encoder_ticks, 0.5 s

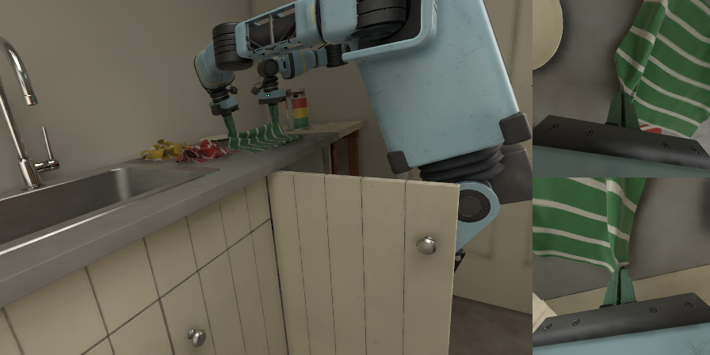R joints 111 31 -97 85 89 -88 -34, 548 -185 981, 1 -9 -100, 100 -4 1, 3. L joints 108 5 -97 47 106 -78 -63, 616 24 970, -5 -23 -97, -98 22 0, 3. Torso joints 466. Base. Camera -90 838 1064, 56 -79 -26, -83 -55 -12
3315,2398,946,3016,3065,1042,1665,3,3278,2105,949,2578,3254,1159,1331,3,466,0,0,2048

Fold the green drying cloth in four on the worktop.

3343,2402,973,3006,3095,1011,1648,0,3372,2210,915,2817,3258,1150,1559,5,467,0,0,2048
